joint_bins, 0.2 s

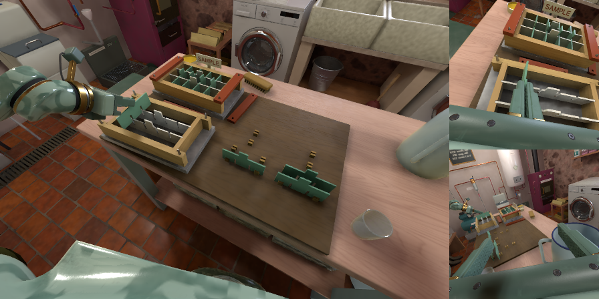R joints 17 51 46 90 -100 117 -90, 422 -484 275, 58 80 -13, 81 -59 0, 110. L joints 72 92 -74 130 -142 46 34, 493 370 129, 75 -15 -64, -19 -98 0, 2. Torso joints 294. Base. Camera 155 16 460, 58 13 -81, 22 -97 0

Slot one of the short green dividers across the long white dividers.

128 128 128 128 128 128 128 255 125 126 125 126 121 124 134 1 128 128 128 128
